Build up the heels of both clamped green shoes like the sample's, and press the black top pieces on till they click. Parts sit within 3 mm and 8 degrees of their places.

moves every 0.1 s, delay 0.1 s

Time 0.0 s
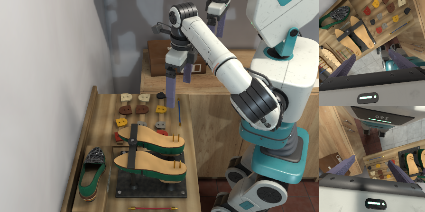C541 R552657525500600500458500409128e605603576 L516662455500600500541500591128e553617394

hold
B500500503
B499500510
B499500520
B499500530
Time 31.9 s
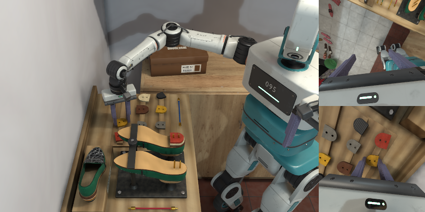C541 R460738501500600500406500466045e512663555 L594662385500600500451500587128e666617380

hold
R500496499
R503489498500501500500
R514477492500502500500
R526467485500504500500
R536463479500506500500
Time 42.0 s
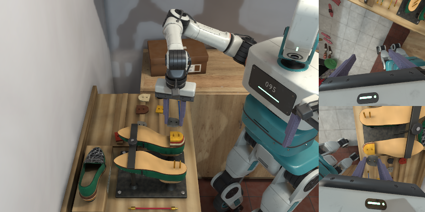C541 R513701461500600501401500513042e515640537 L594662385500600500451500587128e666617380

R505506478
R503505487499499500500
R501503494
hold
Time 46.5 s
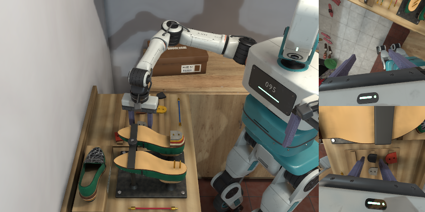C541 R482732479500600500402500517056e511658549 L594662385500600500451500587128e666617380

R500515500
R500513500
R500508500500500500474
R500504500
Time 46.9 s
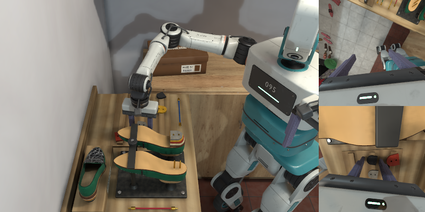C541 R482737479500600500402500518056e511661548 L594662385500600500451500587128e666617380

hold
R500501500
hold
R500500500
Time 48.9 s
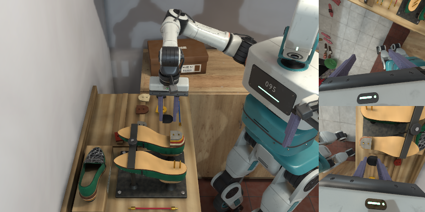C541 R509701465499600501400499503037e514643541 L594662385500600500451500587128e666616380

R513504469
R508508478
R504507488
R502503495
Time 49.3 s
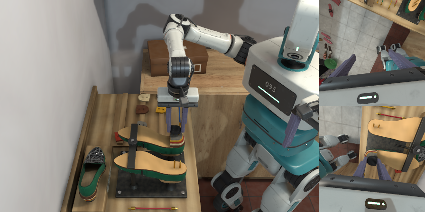C541 R515702453500600501400500500037e515641528 L594662385500600500451500587128e666617380

R501501499
hold
hold
R500502500
R500504500
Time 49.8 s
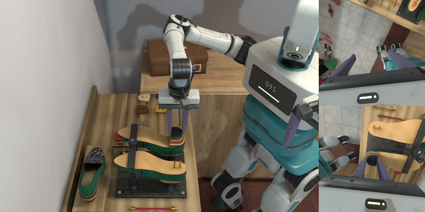C541 R515703452499600500400499500037e515641527 L594662385500600500451500587128e666617380

R500505500
R500505500
R500505500
R500504500
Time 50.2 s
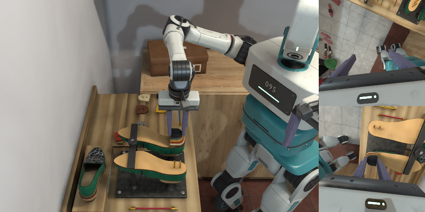C541 R515705452499600500400499500037e515642527 L594662385500600500451500587128e666617380

R500506500
R500510500
R500513500
R500517500
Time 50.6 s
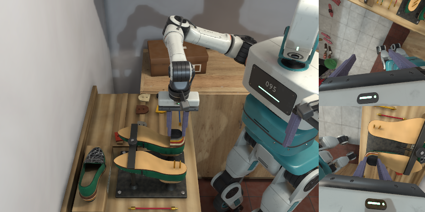C541 R515705452499600500400499500038e515643527 L595662385500600500451500587128e666616380

R500518500
R500519500
hold
hold
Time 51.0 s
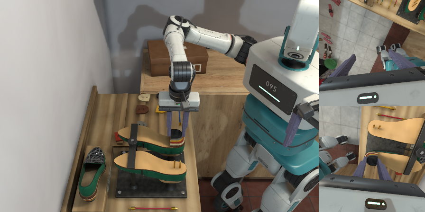C541 R515706452498600500400498500039e515643527 L595662386500600500451500587128e666617380

hold
R500513500
R500507500
R501502500
R501499500
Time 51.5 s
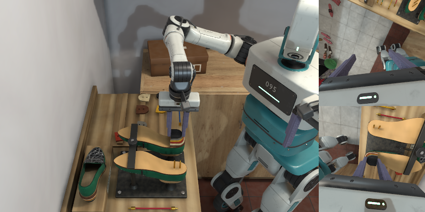C541 R515706452498600500400498500039e515643527 L595662385500600500451500587128e666617380

R501498500
hold
hold
R501498500500499498511
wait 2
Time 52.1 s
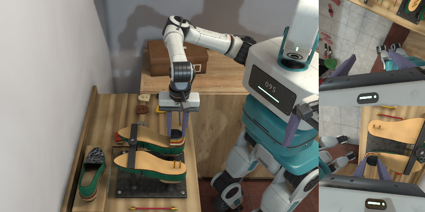C541 R515706452498600500400498500039e515643527 L594662385500600500451500587128e666617380

hold
R499498501
R499494501
R495489510
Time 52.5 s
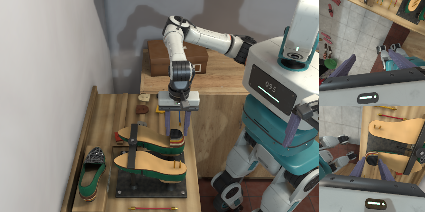C541 R515705452500600500400500499050e515643527 L594662385500600500451500587128e666617380

R487487527
R481492540500500500505e499499538
R478501547e500504544
R477510548500500500509e500511545
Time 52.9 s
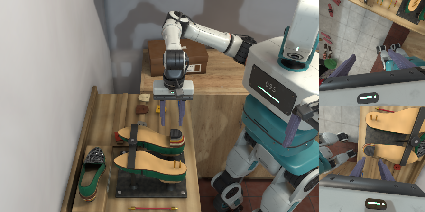C541 R510700463500600500400500500050e515642538 L594662385500600500451500587128e666617380

R477517547e501516543
R478522546501500500504e504516540
R478524546
R478524545501500500504
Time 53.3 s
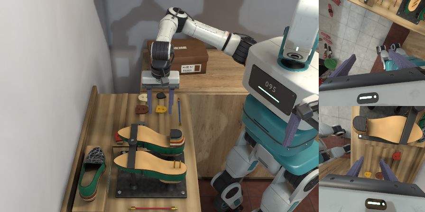C541 R500707484500600499400500499063e515648557 L594662385500600500451500587128e666617380

R478525545
R479525544501499500503
R480525542
R481524538
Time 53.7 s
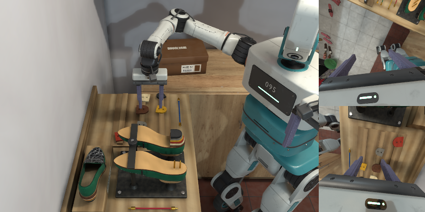C541 R491717502500600500400500499070e519656573 L594662385500600500451500587128e666617380

R484522533
R488519526e508505513
R491514517
R495509509
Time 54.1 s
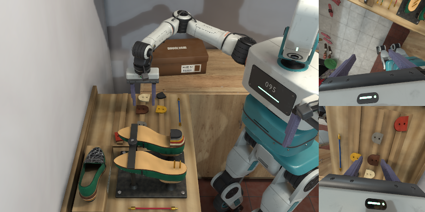C541 R483727518500600500400500498070e524661581 L594662385500600500451500587128e666617380

R498506504
hold
hold
R500500500
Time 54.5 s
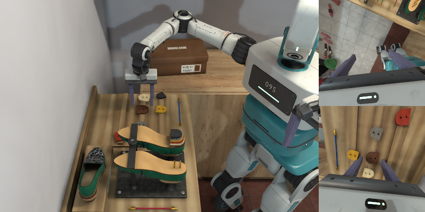C541 R481731521500600500400500498070e525662583 L594662385500600500451500587128e666617380

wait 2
R500503500
R500507500
R500512500
R500515500
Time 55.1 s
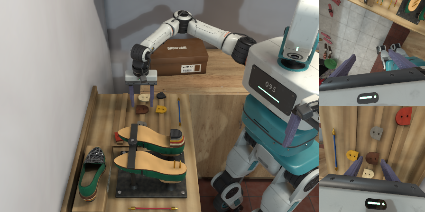C541 R481732521500600501400500499070e524663583 L594662385500600500451500587128e666617380

R500514500
R500511500499500500476
R500506500
R500503500
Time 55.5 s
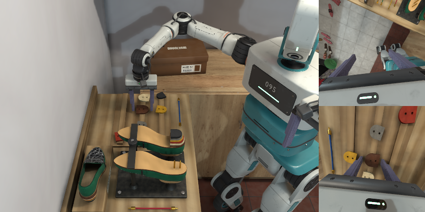C541 R481738521500600500400500499070e524664583 L594662385500600500451500587128e666617380

hold
hold
hold
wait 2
R500495500
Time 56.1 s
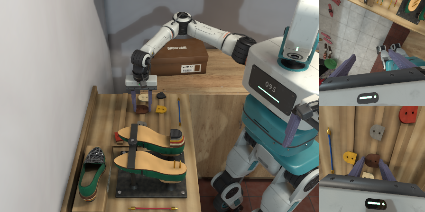C541 R481739521500600500400500499055e524665583 L594662385500600500451500587128e666617380

R501489498
R506478488
R511468475
R516464465
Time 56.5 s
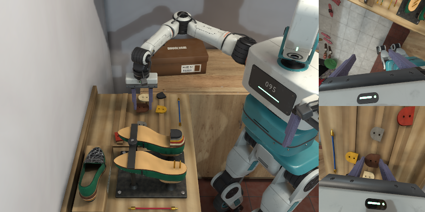C541 R482734519500600500400500499055e524663582 L594662385500600500451500587128e666617380

R519465459
R520467456e487479470
R520469454e488477466
R520471453500501500500
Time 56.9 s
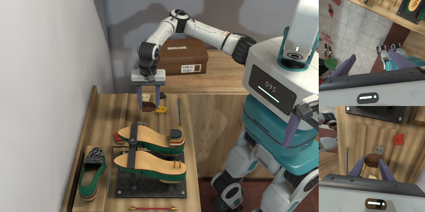C541 R489720504500600500400500499055e519656571 L594662385500600500451500587128e666617380

R520472453
R520474451
R520477450
R520480449
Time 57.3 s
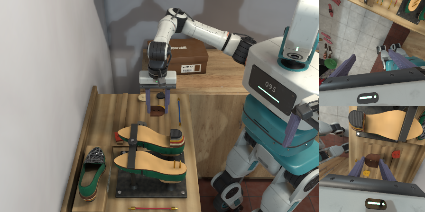C541 R498707484500600501400500499055e515647553 L594662385500600500451500587128e666617380

R520483448e502484452
R520488446e506486450
R519493446e508491449
R516500450499501500500
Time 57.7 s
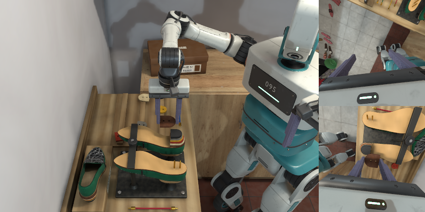C541 R509698457500600501400500499055e515640531 L594662385500600500451500587128e666617380

R514506456
R511509467
R507509477
R504507488
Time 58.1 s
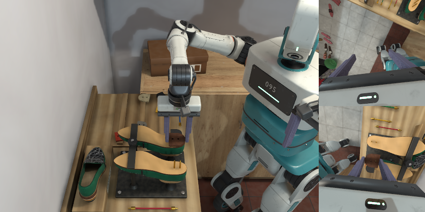C541 R515699438500600501400500500055e519641512 L594662385500600500451500587128e666617380

R501504495
R500501498
hold
hold
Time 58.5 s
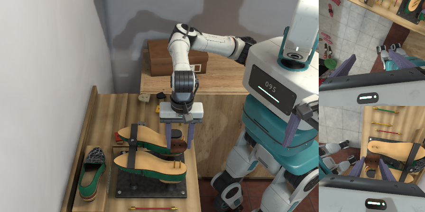C541 R516702434500600500400500500055e520642509 L594662385500600500451500587128e666617380

hold
hold
R500500495
R500500489
R500501482
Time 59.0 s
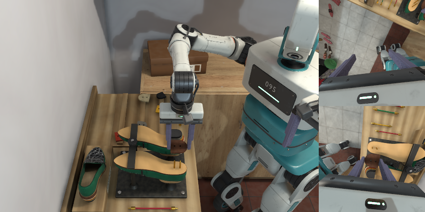C541 R516701433500600500400500500055e521642508 L594662385500600500451500587128e666617380

R500502477
R500504479
R500506484
R500505492
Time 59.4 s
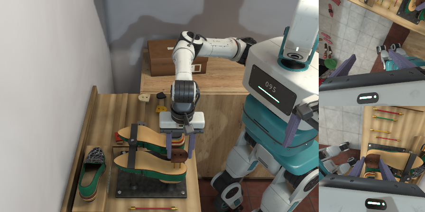C541 R516703424500600500400500500055e525643499 L594662385500600500451500587128e666617380

R499503497
R499504499
R500506500
R500509500
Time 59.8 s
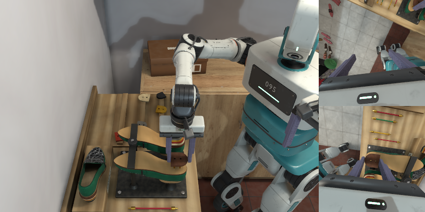C541 R516705422500600500400500500055e525645497 L594662385500600500451500587128e666617380

R500511500
R500513501
R500515501
R500515500
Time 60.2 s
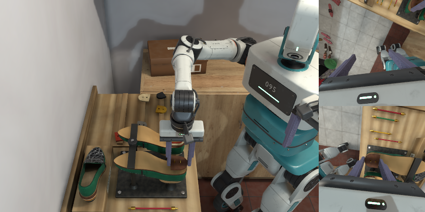C541 R516710422500600500400500500055e524647497 L594662385500600500451500587128e666617380

R500512500
R500507500
R500504500
hold
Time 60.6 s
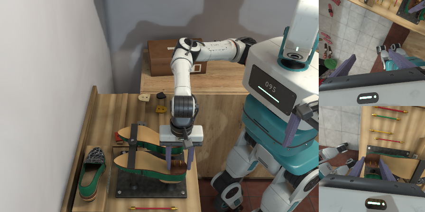C541 R516714422500600500400500500055e523649498 L594662385500600500451500587128e666617380

hold
hold
R500502500500500499510
R500502500500500499508
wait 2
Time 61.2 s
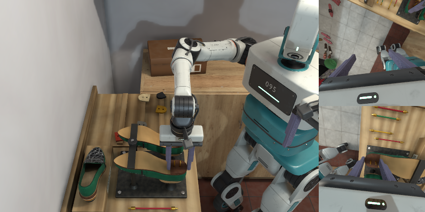C541 R516714422500600500400500500055e523649498 L594662385500600500451500587128e666617380

hold
hold
R497499500
R497494500
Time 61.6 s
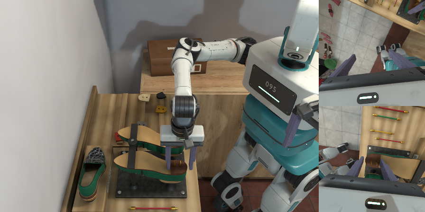C541 R517714422500600500400500500062e523649497 L595662385500600500451500587128e666617380

R498482505500502500500
R498467513500507500500
R495465527500516500500
R491474542500526500500
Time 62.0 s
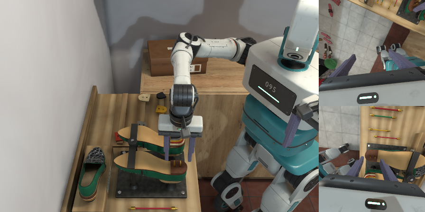C541 R516706425500600500400500506063e523645500 L594662385500600500451500587128e666617380

R488484550500532500500e488482548
R487491551501536499500
R488497550501538499500
R487502550500540500500
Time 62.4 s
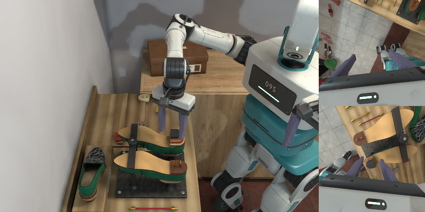C541 R510698448500600500417500556063e518638520 L594662385500600500451500587128e666616380

R487505549500541500503
R487507547501541499500
R486510545501542499500
R486512545501543499500e505502540
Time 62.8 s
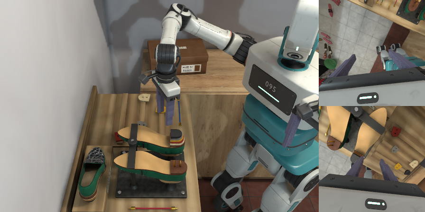C541 R504700470500600500467500594063e517637542 L594662385500600500451500587128e666617380

R487513545501543500500e507503539
R487514543500542500500e508506537
R486516543500542500500
R486516543501542500500
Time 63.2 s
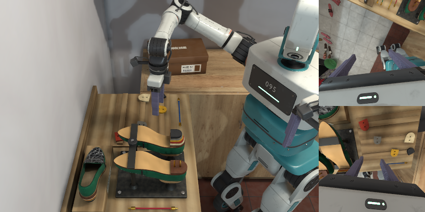C541 R498707490500600499532501595066e519640560 L594662385500600500451500587128e666617380

R486517544501542500500
R486518544501541500500
R486519545500540500500
R486520545500539500500
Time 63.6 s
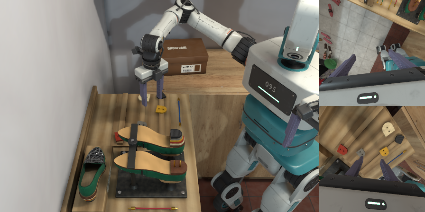C541 R492715509500600500582500557066e524646575 L594662385500600500451500587128e666617380

R486520546501537500503
R486519547501534500500
R487518544500529500500
R489516540501522500500
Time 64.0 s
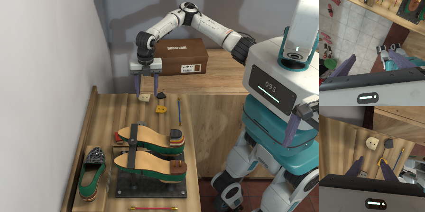C541 R485723530500600499600500505066e531656588 L594662385500600500451500587128e666617380

R492515532501513500500
R495513520501505500500
R498510510
R499506504
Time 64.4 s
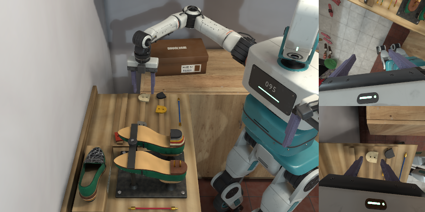C541 R482730542500600500599500487069e535662594 L594662385500600500451500587128e666617380

R499503501500500500500
hold
hold
R500503500
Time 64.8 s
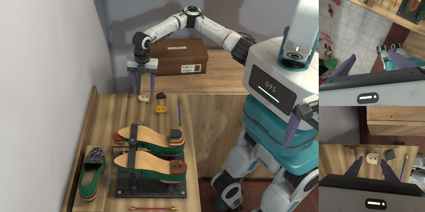C541 R482731542500600500599500487069e536663595 L594662385500600500451500587128e666617380

R500507500
R500512500
R500515499
R500513500
